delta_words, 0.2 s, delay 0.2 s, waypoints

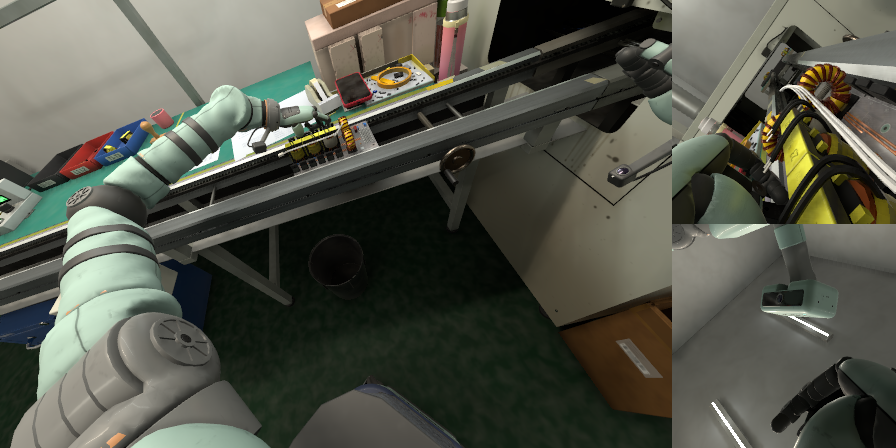R 230 141 225, -66 -47 59, -34 -52 -79, 9, tips 13 24 104, 13 55 105, 6 36 62. L -123 315 499, 30 94 18, -92 34 -22, 2, tips 15 -27 91, 15 -52 92, 3 -31 53. Camera 1100, -22 79 57, 96 27 0

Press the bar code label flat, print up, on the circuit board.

R right 0 open 1t500501500i500501499m500500500 L right 8 away 2 tipaway 0 open 1t500501499i500500500m500500500
